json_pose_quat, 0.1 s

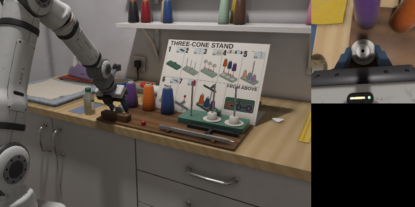R 638 -72 30, 57 -7 -82, -12 -99 0, 54. Camera -449 -511 421, 92 24 -31, 25 -97 -1
{"arm": {"position": [0.638, -0.072, 0.030], "rotation": [0.019, 0.952, -0.056, 0.300], "gripper": 0.054}}

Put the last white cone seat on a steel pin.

{"arm": {"gripper": 0.016}}
